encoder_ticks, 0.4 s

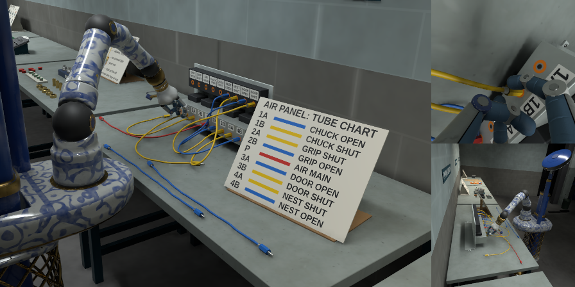R joints -50 44 -17 84 -17 30 54, 607 334 72, 52 -1 -85, 85 -1 52, 28, tips 0 29 101, 17 5 142, -19 5 142. Torso joints 522. Base. Camera -311 -1139 609, 56 75 -36, 80 -60 2
1478,2549,1853,3009,1858,2385,2658,28,0,29,101,17,5,142,-19,5,142,522,0,0,2048

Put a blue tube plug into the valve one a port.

1478,2549,1853,3009,1858,2385,2658,29,0,29,102,17,9,146,-17,9,146,521,0,0,2048
